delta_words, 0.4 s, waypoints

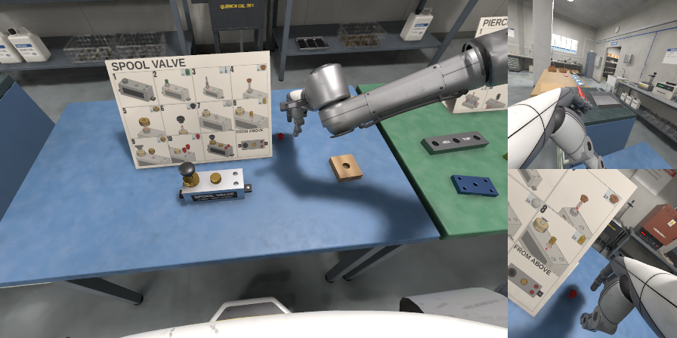R 118 496 524, 0 100 -1, -17 1 99, 28, tips 14 20 134, 16 82 135, 7 47 80, -11 44 71. L -547 249 233, -14 66 74, 98 18 3, 104, tips 9 10 133, 25 -112 135, 6 -113 135, -11 -113 131. Base. Head -6 54. Camera 579, 0 81 59, 100 0 0

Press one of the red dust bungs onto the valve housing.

R left 30 down 24 away 23 ccw 4 close 1t500500500i500500501m500500500r500500500 L left 2 down 1 away 1 B501501500 E501500
